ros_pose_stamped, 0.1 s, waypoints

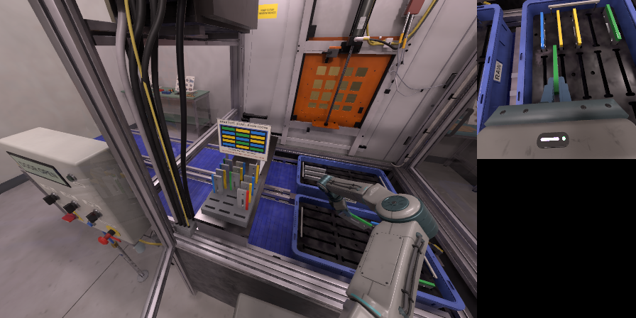R 659 -235 903, -4 -68 -74, -100 6 0, 8. Base. Head 16 35. Camera 7 175 1615, 78 22 -58, 28 -96 0
pose: {position: {x: 0.6592, y: -0.2347, z: 0.9026}, orientation: {x: 0.638, y: -0.678, z: 0.250, w: 0.265}}
gripper: {position: 0.0085}
base: {forward: 0.0000, left: 0.0000, turn_left: 0.000}
head: {pan: 0.280, tilt: 0.619}

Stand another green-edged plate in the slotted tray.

pose: {position: {x: 0.6591, y: -0.2178, z: 0.8715}, orientation: {x: 0.666, y: -0.707, z: 0.162, w: 0.174}}
gripper: {position: 0.0002}
base: {forward: 0.0000, left: -0.0001, turn_left: -0.001}
head: {pan: 0.266, tilt: 0.618}
